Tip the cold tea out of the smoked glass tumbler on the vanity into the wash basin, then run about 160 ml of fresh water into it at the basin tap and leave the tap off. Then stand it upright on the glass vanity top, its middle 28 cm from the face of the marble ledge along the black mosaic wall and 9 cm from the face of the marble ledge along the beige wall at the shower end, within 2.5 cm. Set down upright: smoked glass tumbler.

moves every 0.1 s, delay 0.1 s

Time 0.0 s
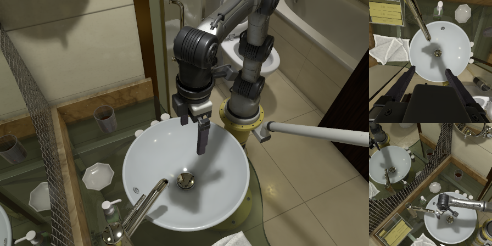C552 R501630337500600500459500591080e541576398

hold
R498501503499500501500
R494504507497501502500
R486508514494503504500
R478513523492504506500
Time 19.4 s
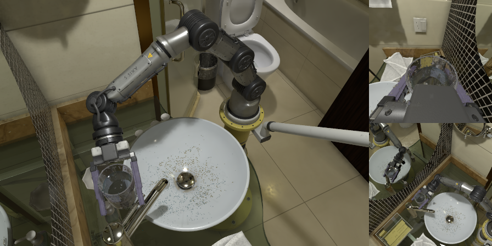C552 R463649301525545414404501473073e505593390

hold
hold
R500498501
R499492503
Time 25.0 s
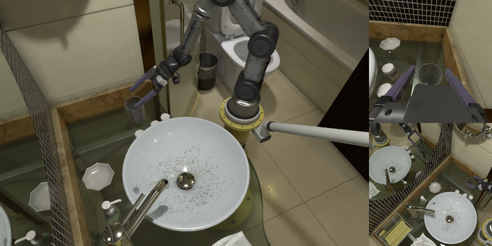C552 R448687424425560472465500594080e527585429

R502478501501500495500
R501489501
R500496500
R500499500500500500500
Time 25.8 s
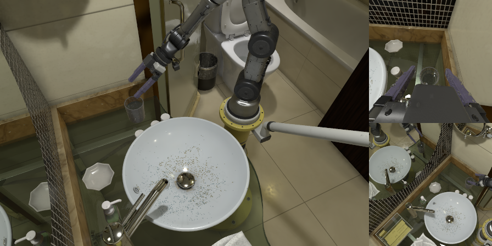C552 R449676425430567474465500594080e535578425

hold
hold
hold
hold
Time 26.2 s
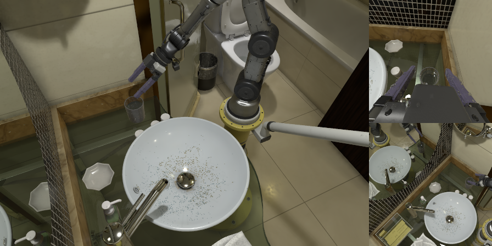C552 R449676425430567474465500594080e535578425

hold
hold
hold
hold
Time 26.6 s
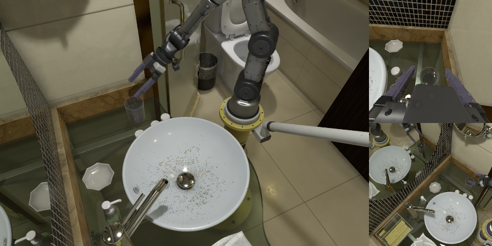C552 R449676425430567474465500594080e535578425

hold
hold
hold
hold
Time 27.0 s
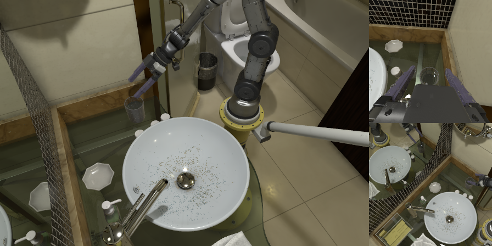C552 R449676425430567474465500594080e535578425

done
